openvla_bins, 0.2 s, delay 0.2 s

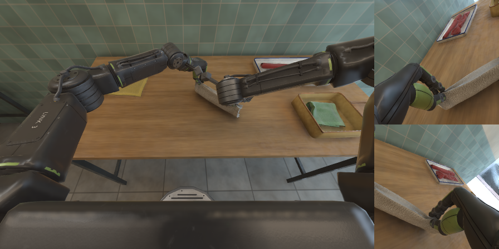R 201 -98 577, 13 37 92, 68 -70 19, 1, tips 12 34 125, 23 48 125, 6 51 126, -10 43 56, -22 42 51. L 65 -212 653, 17 43 89, -69 70 -20, 0, tips 19 -33 125, 25 -49 125, 6 -49 125, -10 -43 56, -22 -42 51. Base. Head 0 57. Camera 542, 0 -54 -84

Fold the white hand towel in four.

125 131 128 129 129 127 0 128 128 128 128 128 128 128 128 128 128 128 128 128 128 128 126 131 128 129 129 127 0 128 128 128 128 128 128 128 128 128 128 128 128 128 128 128 128 128 128 128 128
